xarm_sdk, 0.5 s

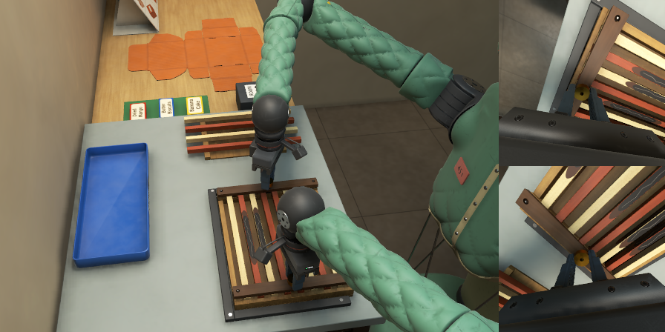R 643 -118 63, 0 0 -100, 52 85 0, 25. L 650 186 63, 0 0 -100, 16 -99 0, 25. Camera 865 814 966, -14 -73 -67, -98 18 0
right.set_servo_cartesian([642.9, -118.4, 62.8, 180.0, 0.1, 148.7])
right.set_gripper_position(194)
left.set_servo_cartesian([650.1, 185.8, 63.4, -180.0, 0.0, 9.5])
left.set_gripper_position(194)

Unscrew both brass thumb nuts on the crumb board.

right.set_servo_cartesian([642.4, -117.7, 62.5, 180.0, 0.0, 212.8])
right.set_gripper_position(116)
left.set_servo_cartesian([649.8, 185.5, 63.0, -179.9, 0.0, 73.6])
left.set_gripper_position(116)
